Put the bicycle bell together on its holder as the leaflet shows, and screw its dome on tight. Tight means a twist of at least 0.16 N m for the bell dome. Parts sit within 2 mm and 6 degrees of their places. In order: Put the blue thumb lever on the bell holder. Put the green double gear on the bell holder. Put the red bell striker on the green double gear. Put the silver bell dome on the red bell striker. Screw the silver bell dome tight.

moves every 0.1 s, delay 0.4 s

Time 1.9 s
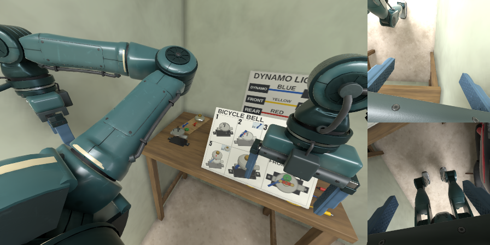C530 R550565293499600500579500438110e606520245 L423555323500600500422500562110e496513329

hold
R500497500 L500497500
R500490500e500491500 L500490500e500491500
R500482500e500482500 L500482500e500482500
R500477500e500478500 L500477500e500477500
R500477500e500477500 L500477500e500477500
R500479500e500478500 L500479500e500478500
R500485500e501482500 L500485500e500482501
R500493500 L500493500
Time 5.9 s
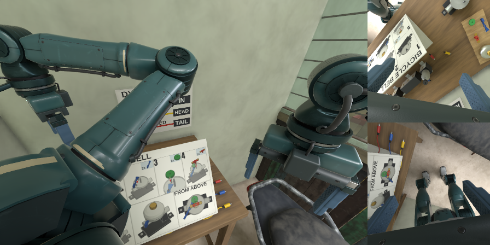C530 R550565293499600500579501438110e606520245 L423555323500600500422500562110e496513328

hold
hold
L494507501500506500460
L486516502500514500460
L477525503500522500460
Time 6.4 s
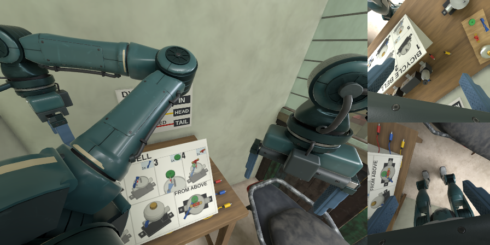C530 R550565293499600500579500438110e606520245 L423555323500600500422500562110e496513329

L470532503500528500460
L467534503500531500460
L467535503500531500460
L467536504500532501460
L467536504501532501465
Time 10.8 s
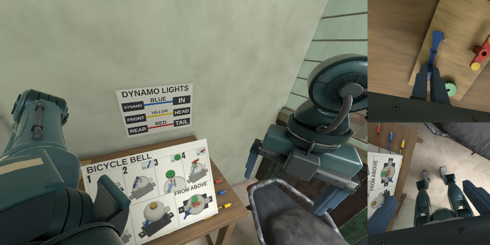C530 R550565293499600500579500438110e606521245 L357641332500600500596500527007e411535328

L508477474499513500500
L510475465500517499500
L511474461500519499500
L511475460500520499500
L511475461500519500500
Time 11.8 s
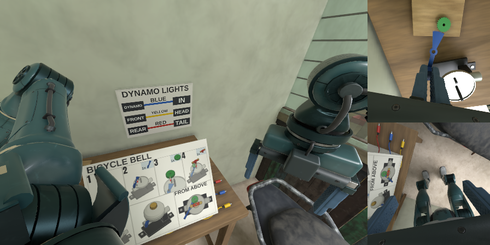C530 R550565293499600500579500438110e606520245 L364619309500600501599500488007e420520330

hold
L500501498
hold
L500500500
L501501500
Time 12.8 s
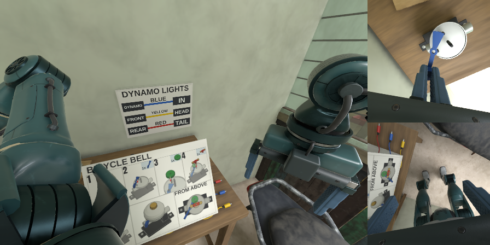C530 R550565293499600500579500438110e606521245 L368611293500600499592500462007e419517329

L501514499
L500508500
hold
hold
hold
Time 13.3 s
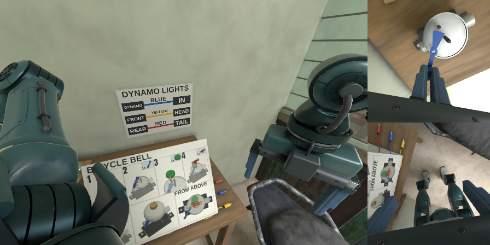C530 R550565293499600500579500438110e606521245 L370619289500600500591500460007e416520327

L500501500
L500502500500499500500
L500503500
L500504499
L500505499
L500505500
L500505501
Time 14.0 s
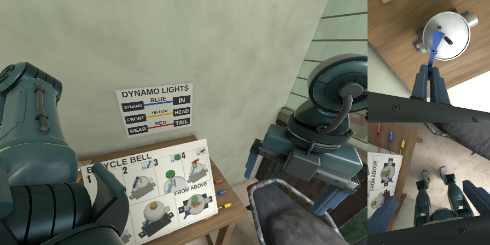C530 R550565293499600500579500438110e606521245 L370621289500600500592500460007e414521327

L500505500
L500504500
hold
hold
hold
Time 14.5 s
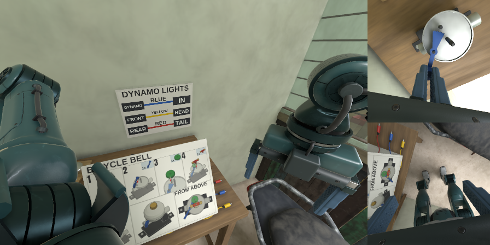C530 R550565293499600500579500438110e606521245 L370624289500600499592500460007e413522327

L500500500500500500513
hold
hold
hold
L500496500
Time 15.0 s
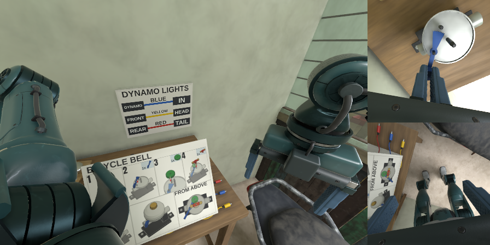C530 R550565293499600500579500438110e606521245 L370625289500600500592500460007e413522326

L500487500
L500478503500500500522
L500473508
L499476519500505500500
L498487535500514499500
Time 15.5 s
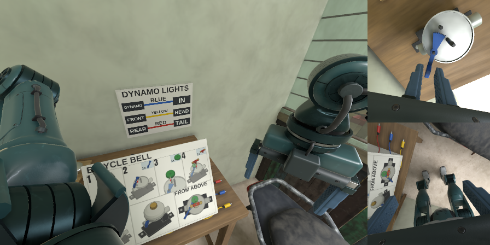C530 R550565293499600500579500438110e606520245 L370623289500600500592500460020e413522326

L498499546500519499500e517495508
L498508548500519500500e513500507
L498515546501519500500e506503505
L498520544501519500500
L498523539500518500500
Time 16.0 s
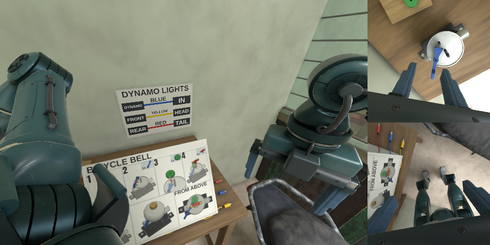C530 R550565293499600500579500438110e606520245 L369613300500600500586500448042e421516330

L499524535500516500500
L499521524501511500500
L500519513501506500500
L500513505
L500506502
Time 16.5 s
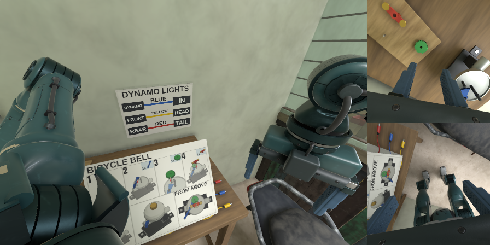C530 R550565293499600500579500438110e606521245 L369624326500600499560499420042e423520332

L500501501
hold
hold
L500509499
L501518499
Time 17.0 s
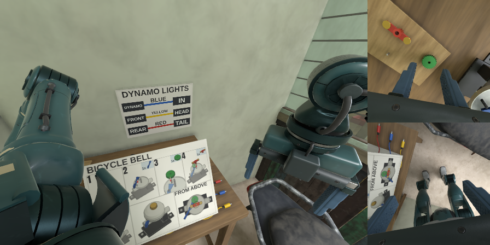C530 R550565293499600500579500438110e606521245 L369630329500600500556500417042e421523332

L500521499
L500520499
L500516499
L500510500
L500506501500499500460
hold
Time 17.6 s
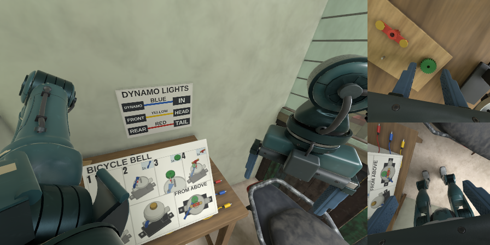C530 R550565293499600500579500438110e606521245 L369636329500600500556500417042e418526331

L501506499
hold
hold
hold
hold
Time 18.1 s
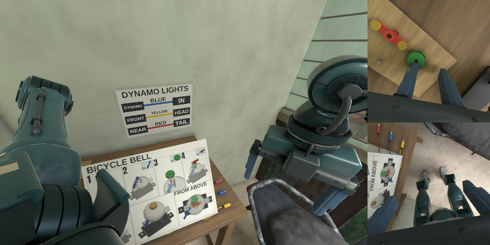C530 R550565293499600500579501438110e606521245 L368640330499600501556502417030e416528330

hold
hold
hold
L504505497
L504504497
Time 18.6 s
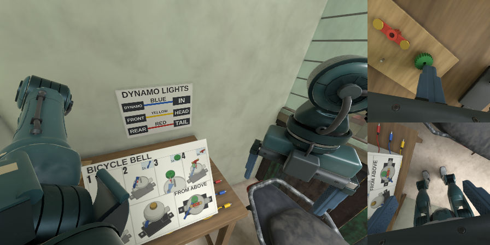C530 R550565293499600500579501438110e606521245 L368640330499600502557502418000e416528330

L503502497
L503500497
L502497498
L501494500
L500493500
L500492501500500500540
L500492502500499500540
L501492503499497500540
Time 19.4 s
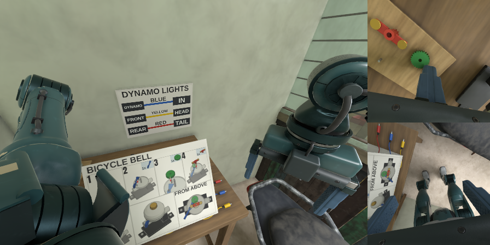C530 R550565293499600500579500438110e606521245 L369639329500600500557500418000e416527330

L501494507499492500535
L502497512499488499500
L502499511499488499500
L501499508499491500500
hold
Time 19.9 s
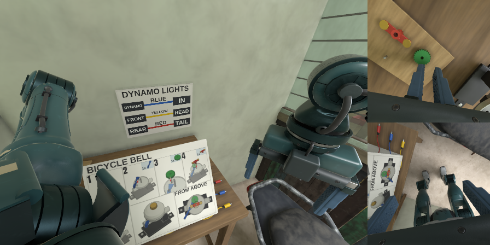C530 R550565293499600500579500438110e606521245 L369634331500600500562500421025e420525332

L500500502500499500500
hold
L500500500
L500501500
L500509501501500501500
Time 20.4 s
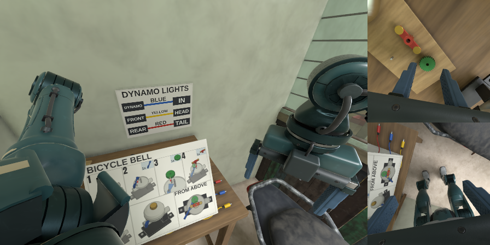C530 R550565293499600500579500438110e606521245 L370634335501600498571498430042e421526333

L499517501502500501500
L499518500502500501500e493510498
L500513500
L500506500
hold
hold
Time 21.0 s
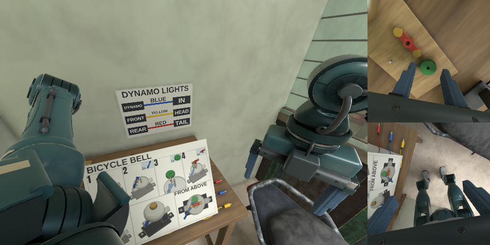C530 R550565293499600500579500438110e606521245 L370639335500600500572500430042e419529332

L500500500500500500460
L500500500500500500460
L500500500500500500464
hold
hold
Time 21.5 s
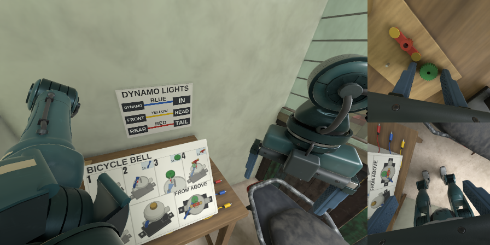C530 R550565293499600500579500438110e606521245 L370641335500600501572501430041e418530332

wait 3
L500491500
L501482499500499500500
L503476491500495500500
L505474481500490500500
L508472470500484500500
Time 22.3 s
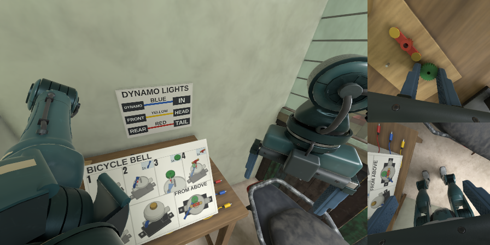C530 R550565293499600500579500438110e606521245 L370641335500600501572501430028e418530332

L510470462499480499500
L510469459499478499500
L510471460500478500500
L509479464500480500500
L508489469499483500500
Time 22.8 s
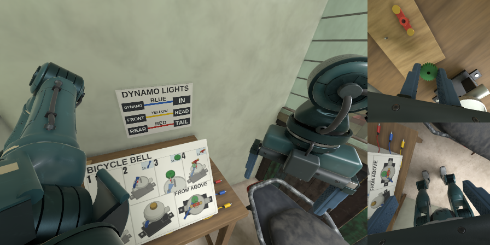C530 R550565293499600500579500438110e606521245 L372627325499600501583501445028e424521333

L505504482499491500500
L502514494
L500512499
L499505500500500500500
hold
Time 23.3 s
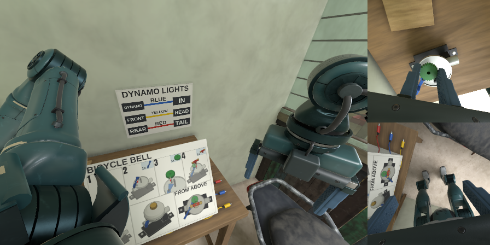C530 R550565293499600500579500438110e606521245 L377616306499600500597501478028e428514333

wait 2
L501501500
L501502500
L501504500
L500505500
L500506500
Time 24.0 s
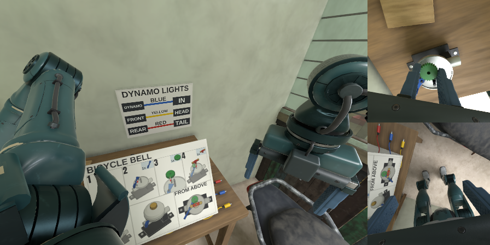C530 R550565293499600500579500438110e606521245 L377620305500600500598500478028e426516332

L500506500
L500505500
L500505500
L500506500
L500505500
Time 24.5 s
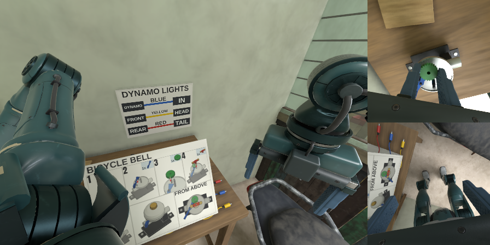C530 R550565293499600500579500438110e606521245 L377622305500600500598500478028e425517332

L500503500
hold
hold
L500501500500500500510
L500501500500500500508
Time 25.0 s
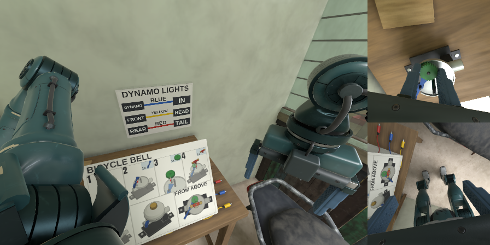C530 R550565293499600500579500438110e606521245 L377625305500600500598500478028e423518332

hold
hold
L500495500
L500486500
L499479504500499500491
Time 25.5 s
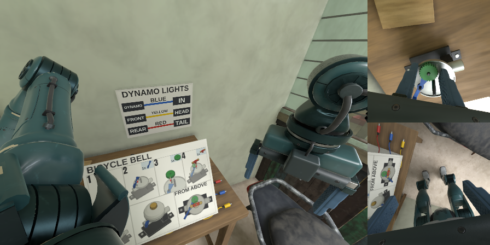C530 R550565293499600500579500438110e606521245 L377625305499600500598501478036e423518332

L498476510
L496484521500496500500
L493498535500491500500
L491510545500489499500
L491515547500489500500
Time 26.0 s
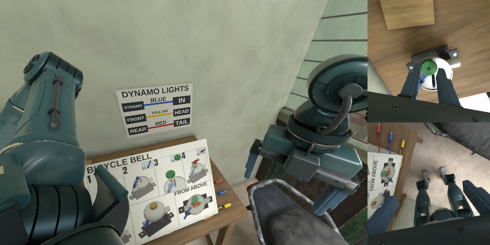C530 R550565293499600500579500438110e606521245 L377618306499600500598501479027e426516332

L491516547500489500500
L491515547500489500500
L491514544500489500500
L492514539500489500500
L494515530501492500500
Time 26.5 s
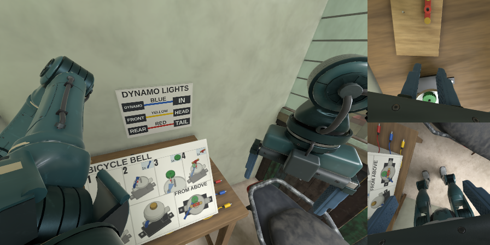C530 R550565293499600500579500438110e606521245 L373620327500600500600500495027e431518335

L496515518501496501500
L498511508
L500505502
hold
hold
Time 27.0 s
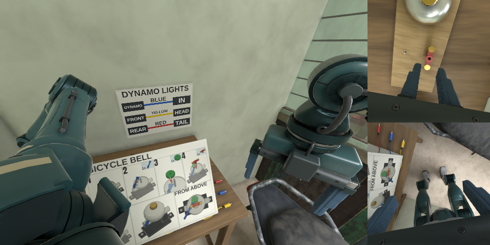C530 R550565293499600500579501438110e606521245 L370629347501600499599499513027e428529337

hold
L500506501
L501512501
L500515500e498510500
L500514499
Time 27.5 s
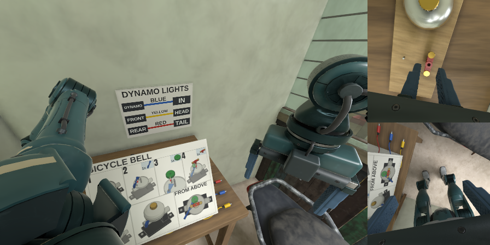C530 R550565293499600500579500438110e606521245 L369631349500600500599500513027e427531337

L500510500
L500507500
hold
hold
L500500500500500500473
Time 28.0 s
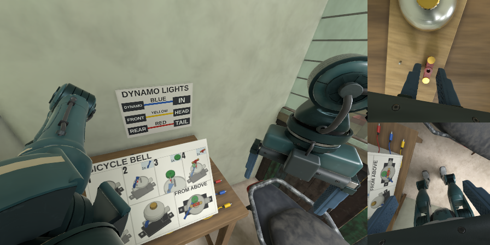C530 R550565293499600500579500438110e606520245 L370637349500600500599500513027e425535337

hold
hold
hold
hold
hold
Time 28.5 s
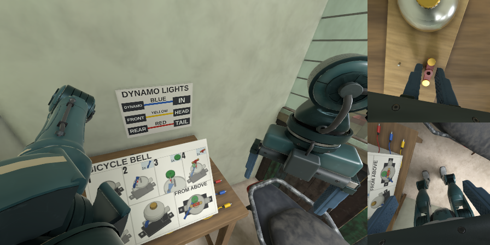C530 R550565293499600500579500438110e606520245 L370638349500600500599500513018e425535337

L500490500
L501480499
L502474494500498500500
L503472488500495500500
L504478483500484500500
L505485479500473500500
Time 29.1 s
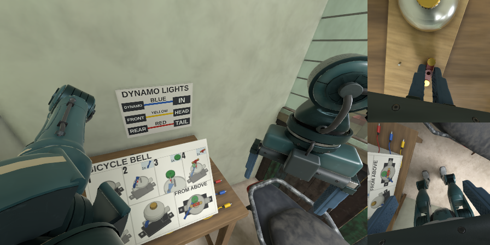C530 R550565293499600500579500438110e606520245 L370637349500600500599500513013e426534337

L505488474500467500500
L506488471500466499500
L506488469500467499500
L506488469499468500500
L507488469499467500500
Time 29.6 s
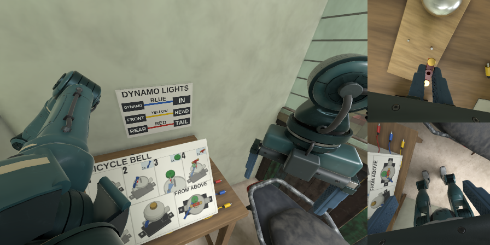C530 R550565293499600500579500438110e606520245 L371624342500600500593500536013e432526338

L507488469500467500500
L506488468500467500500
L506488469500468500500
L506488470500468500500
L507489471499467499500
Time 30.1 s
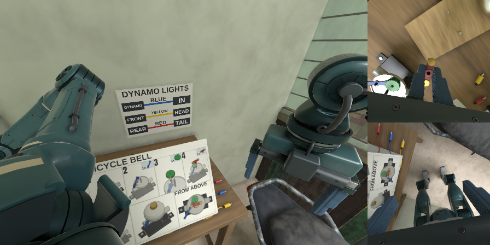C530 R550565293499600500579500438110e606520245 L374618325500600500554500584013e435522338

L505491475499468499500
L504495480500472500500
L503500484500483500500
L503505487
L501504493
